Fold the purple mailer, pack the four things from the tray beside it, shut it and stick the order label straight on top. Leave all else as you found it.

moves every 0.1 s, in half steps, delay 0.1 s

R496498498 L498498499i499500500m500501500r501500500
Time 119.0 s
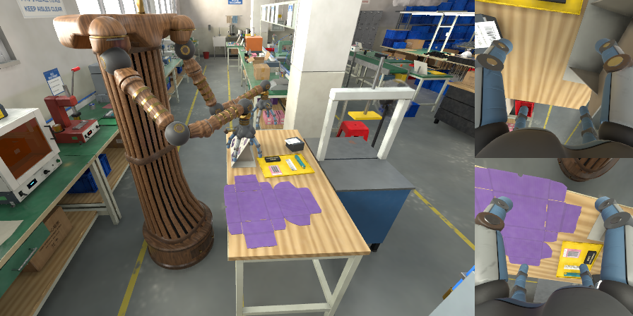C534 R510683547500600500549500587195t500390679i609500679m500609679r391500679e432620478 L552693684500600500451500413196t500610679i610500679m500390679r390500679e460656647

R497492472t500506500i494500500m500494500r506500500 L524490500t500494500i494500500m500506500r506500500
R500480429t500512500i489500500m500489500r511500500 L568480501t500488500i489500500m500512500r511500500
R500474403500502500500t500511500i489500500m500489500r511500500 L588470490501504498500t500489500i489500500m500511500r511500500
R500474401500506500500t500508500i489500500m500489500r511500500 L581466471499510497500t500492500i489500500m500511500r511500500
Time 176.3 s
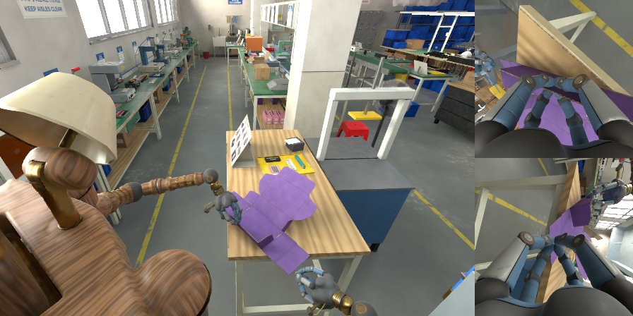C534 R570749389446544572539437567006t500488677i511502678m498513678r488500678e519743290 L499743460546582467414551507003t500511677i511501677m500489676r490498677e364701472

R498498504501496498500 L488508492499496502500 B505509490
R498498504501496498500 L489508491499496502500 B506510489
R498498504500496500500 L487508490497496501500 B507511488
R498500504500494500500 L485508489497496503500 B507511488
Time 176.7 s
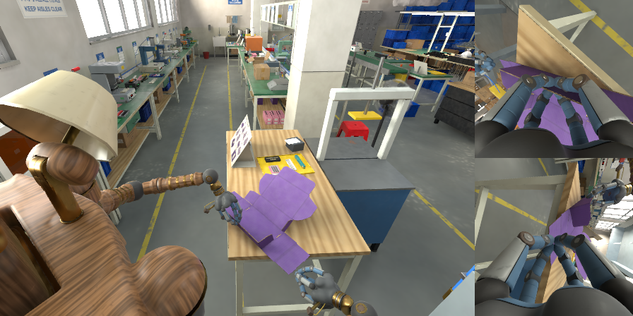C534 R570749389447544573539436567006t500488677i511502678m498513678r488500678e518742291 L499743460547582467415551507003t500511677i511501677m500489676r490498677e363703477

R497500505500494500500 L485508489498494504500 B507511487
R497498505500494500500 L485508489499494502500 B507512487
R498498504500494500500 L485508489499494502500 B508513486
R498498504500494500500 L484508488 B508513485
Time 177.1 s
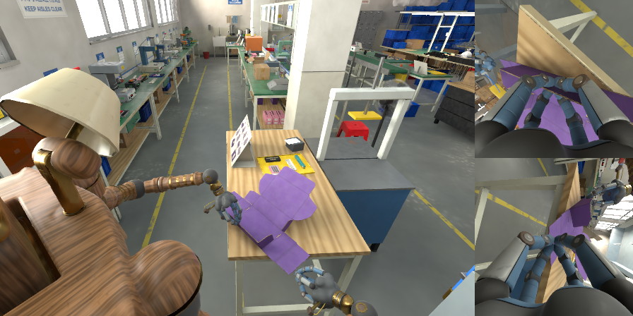C534 R570749389446544572538436567006t500488677i511502678m498513678r488500678e517740293 L499743460547582468414551507003t500511677i511501677m500489676r490498677e363705483

R497498505500494500500 L484508488498496504500e488502497 B509513485
R497498505500494500500 L484508488498494504500e486504496 B509514485
R497498505500494500500 L484508488499492502500e485508493 B509514484
R497498505500494500500 L482508487499494502500 B508514484
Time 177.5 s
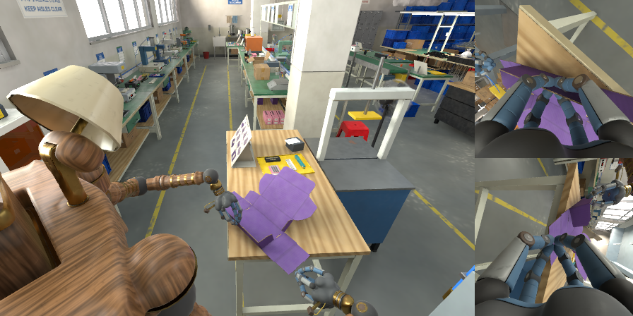C534 R570749389446544572538436567006t500488677i511502678m498513678r488500678e516739294 L499743460546582467414551507003t500511677i511501677m500489676r490498677e364706488

R497498505500494500500 L482508487499494502500 B509515484
R497500505498494499500 L482508487499494502500 B509515484
R499500506498494499500 L481508489497494503500 B509514484
R499498506501494498500 L483508490498494504500 B509514484
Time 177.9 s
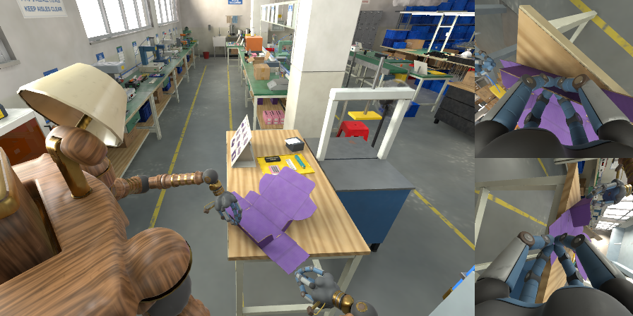C534 R570749389446544572538437567006t500488677i511502678m498513678r488500678e514737297 L499743460547582467415551507003t500511677i511501677m500489676r490498677e365708497

R497498505501494498500 L484508488498494504500 B509515484
R497500505500494500500 L482508487499494502500 B509515484
R497498505500494500500r505501498 L481508489499494502500 B509514484
R497498505500494500500 L483508490499494502500 B509514485
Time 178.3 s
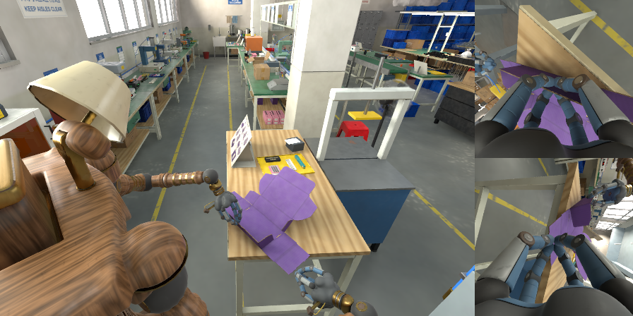C534 R570749389447544572538436567006t500488677i511502678m498513678r488500679e513735299 L499743460547582467415551507003t500511677i511501677m500489676r490498677e367711504

R497498505500494500500 L483508490498494504500 B508513485
R497498505500494500500 L483508490498494504500 B508513486
R498498504500494500500 L484508491499494502500 B508513486
R497500505500494500500 L484508491499494502500 B508513486
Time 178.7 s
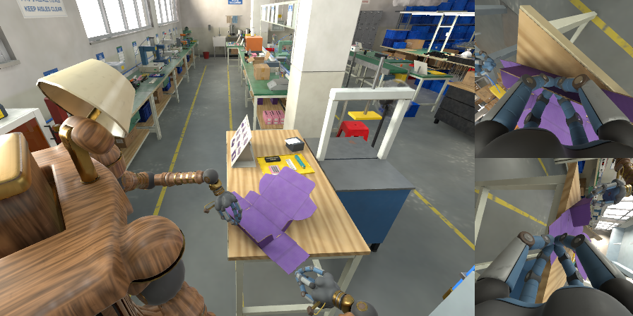C534 R570749389446544572538436567006t500488677i511502678m498513678r488500679e512734301 L499743460547582467414551507003t500511677i511501677m500489676r490498677e369713510

R497498505500496500500r504501498 L484508492499494502500 B507512487
R497498505500496500500 L485508493 B507511488
R498498504500496500500 L487508494498496504500e496500500 B506510488
R500498504500496500500 L487506494498494504500 B506510489
